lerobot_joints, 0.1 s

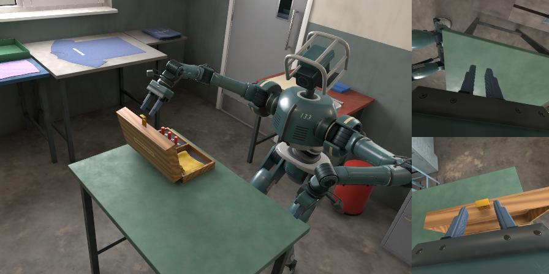R joints 109 57 -86 79 -99 74 -158, 620 -385 306, 64 1 -77, 1 -100 0, 52. L joints 117 66 -112 104 -69 83 -54, 434 301 151, 0 -21 -98, 100 2 -1, 20. Torso joints 318. Base. Camera 1329 676 988, -60 -60 -53, -74 66 10
{"right_j1.pos": 108.6, "right_j2.pos": 57.4, "right_j3.pos": -85.6, "right_j4.pos": 79.2, "right_j5.pos": -98.6, "right_j6.pos": 74.5, "right_j7.pos": -157.8, "right_grip.pos": 48, "left_j1.pos": 116.9, "left_j2.pos": 66.0, "left_j3.pos": -112.2, "left_j4.pos": 104.2, "left_j5.pos": -69.1, "left_j6.pos": 83.1, "left_j7.pos": -53.5, "left_grip.pos": 18, "t1.pos": 318.3, "forward.pos": 0.0, "left.pos": 0.0, "turn_left.pos": 0.0}

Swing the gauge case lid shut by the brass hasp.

{"right_j1.pos": 108.3, "right_j2.pos": 57.4, "right_j3.pos": -85.6, "right_j4.pos": 79.1, "right_j5.pos": -98.6, "right_j6.pos": 74.1, "right_j7.pos": -157.9, "right_grip.pos": 48, "left_j1.pos": 116.9, "left_j2.pos": 66.0, "left_j3.pos": -112.2, "left_j4.pos": 104.1, "left_j5.pos": -69.1, "left_j6.pos": 83.1, "left_j7.pos": -53.6, "left_grip.pos": 18, "t1.pos": 318.3, "forward.pos": 0.0, "left.pos": 0.1, "turn_left.pos": 0.0}
